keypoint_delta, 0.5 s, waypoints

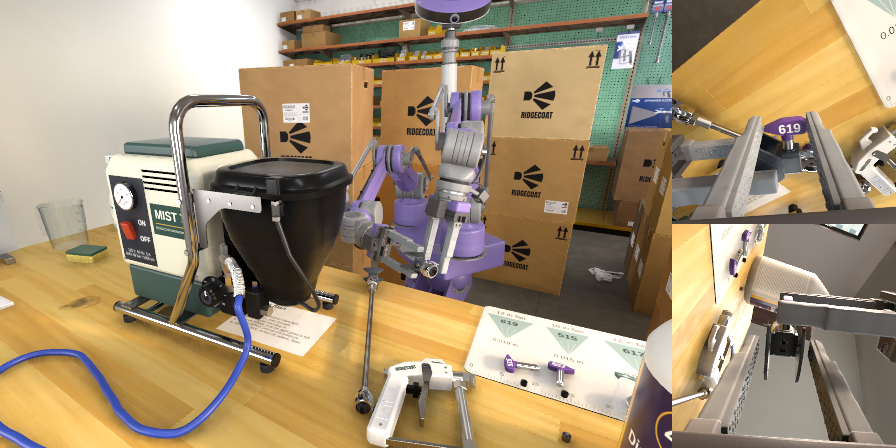R 158 321 721, 49 2 -87, 20 -97 9, 46. L 200 327 721, -19 98 -10, 49 0 -87, 41. Camera 447, 0 31 95, 100 1 0

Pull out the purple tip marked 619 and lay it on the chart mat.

R504501494509460504493538497 L500500500495500508505500491
